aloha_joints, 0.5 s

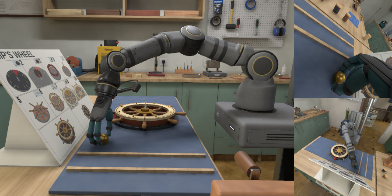R joints 12 67 56 64 -35 48 -38, 578 227 27, -5 -13 -99, 37 92 -14, 38, tips 13 14 104, 18 64 105, 3 65 105. Torso joints 578. Base. Camera 450 808 268, 1 -98 -21, -100 -2 1
[0.207, 1.176, 0.971, 1.125, -0.612, 0.829, -0.659, 0.47, 0.013, 0.014, 0.104, 0.018, 0.064, 0.105, 0.003, 0.065, 0.105, 0.578, 0.000, 0.000, 0.000]

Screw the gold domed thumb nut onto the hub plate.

[0.207, 1.178, 0.970, 1.127, -0.613, 0.825, -0.658, 0.36, 0.013, 0.019, 0.104, 0.018, 0.060, 0.105, 0.003, 0.060, 0.105, 0.578, 0.000, 0.000, 0.000]
